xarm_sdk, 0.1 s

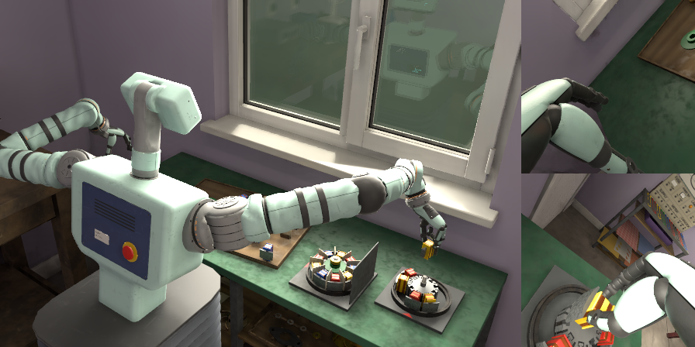R 563 -546 923, -1 1 -100, -22 -98 -1, 8, tips 13 24 104, 13 53 105, 6 37 53. L 357 457 970, 0 0 -100, -100 0 0, 81, tips 13 10 103, 18 -89 104, 3 -90 105. Base. Camera -659 -840 1782, 71 50 -49, 58 -81 1
right.set_servo_cartesian([562.7, -546.2, 922.7, -179.6, 0.5, -12.7])
right.set_gripper_position(87)
right.move_thumb(13.1, 24.0, 104.1)
right.move_index(12.7, 52.8, 105.2)
right.move_middle(5.6, 37.0, 53.1)
left.set_servo_cartesian([356.9, 457.3, 969.8, 179.8, 0.1, -90.0])
left.set_gripper_position(850)
left.move_thumb(12.7, 10.3, 103.3)
left.move_index(17.8, -89.0, 104.3)
left.move_middle(3.5, -89.5, 105.3)
base.move(0.0, 0.0, 0.0)

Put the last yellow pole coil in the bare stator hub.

right.set_servo_cartesian([567.4, -572.5, 905.4, -180.0, 0.3, -18.4])
right.set_gripper_position(0)
right.move_thumb(15.9, 48.5, 94.4)
right.move_index(17.3, 28.6, 94.7)
right.move_middle(5.5, 37.0, 53.7)
left.set_servo_cartesian([356.7, 457.6, 969.6, 179.8, 0.1, -90.0])
base.move(0.0, -0.1, 0.0)
